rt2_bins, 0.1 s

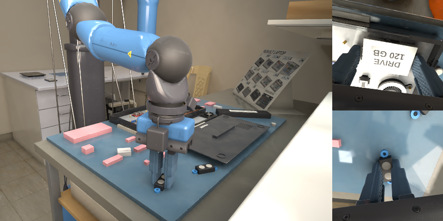R 640 -288 25, 0 0 -100, 95 33 0, 17. L 328 98 34, 0 0 -100, -2 100 0, 84. Base. Camera 879 -573 277, -62 73 -30, 75 66 5

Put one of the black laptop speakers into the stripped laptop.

0 127 128 132 128 128 128 255 128 129 131 128 128 128 27 128 128 128
